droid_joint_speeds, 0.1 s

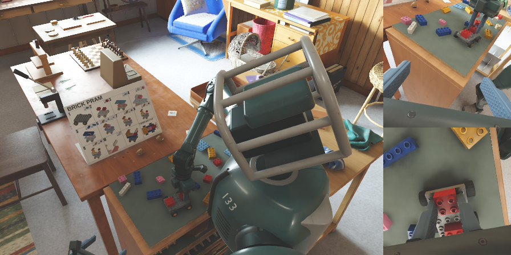R joints 69 75 -117 126 -128 57 30, 268 -310 64, 2 0 -100, -55 83 -1, 31. L joints 57 19 -75 55 129 -69 84, 484 -20 149, -30 -84 -45, -94 34 0, 110. Torso joints 460. Base. Camera 169 450 1055, 6 -77 -64, -100 -7 -1

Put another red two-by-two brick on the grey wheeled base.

[0.08, 0.10, 0.05, 0.06, 0.15, 0.02, -0.16, 0.80, 0.00, 0.01, 0.00, 0.02, 0.00, 0.01, 0.01, 0.00, 0.000, 0.000, 0.000, 0.00]
